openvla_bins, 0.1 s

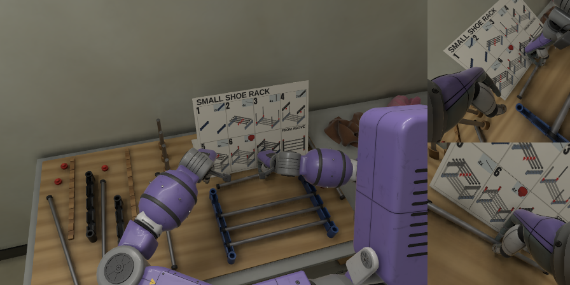R 177 113 1148, -3 64 77, -27 -75 61, 1, tips 15 35 124, 17 57 125, 6 44 72, -10 41 64. L -18 104 997, -3 63 77, -17 76 -63, 12, tips 15 -28 124, 15 -66 125, 7 -43 74, -10 -40 66. Base. Camera 982, 3 -63 -77

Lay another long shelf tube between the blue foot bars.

128 127 126 128 128 128 1 128 128 128 128 128 128 128 128 127 128 128 127 128 128 128 128 128 128 30 128 128 128 128 128 128 128 128 128 128 128 128 128 128 128
